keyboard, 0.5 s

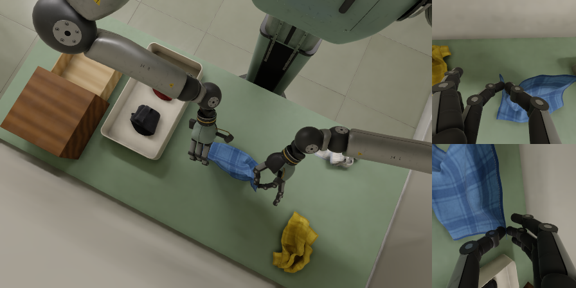R -43 831 76, -9 75 -66, -42 -63 -65, 0, tips 0 -6 142, 23 21 147, 0 11 144, -23 21 147. L 149 828 -20, -48 70 -53, -78 -6 62, 0, tips 0 10 145, 23 -78 145, 0 -6 148, -23 -87 142. Base. Camera 1783, 0 99 14, 100 0 0

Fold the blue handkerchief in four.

R> a14 f28 s29 L> a15 f28 s28
